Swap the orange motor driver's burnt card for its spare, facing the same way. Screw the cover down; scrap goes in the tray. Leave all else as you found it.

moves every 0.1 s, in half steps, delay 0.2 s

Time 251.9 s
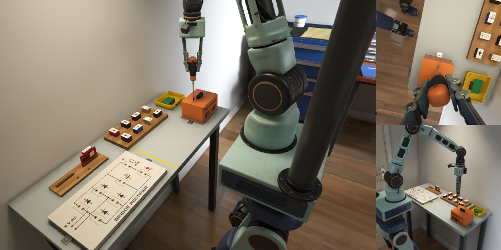C536 R497596486499600499400499500031e520487411

hold
hold
R500504500
R500496500
R498494499
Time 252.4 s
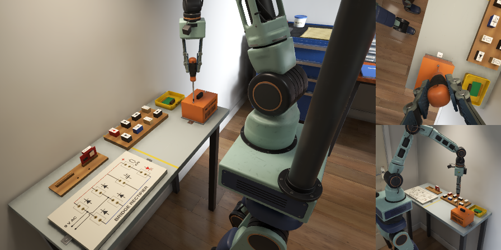C536 R497597486499600499400499499031e520487412

hold
R498502499
R499508502
R500512500
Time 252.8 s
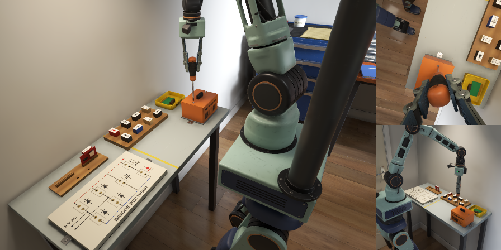C536 R497596486499600499400499499031e520487411

R500510500
hold
hold
R500506500500544500500
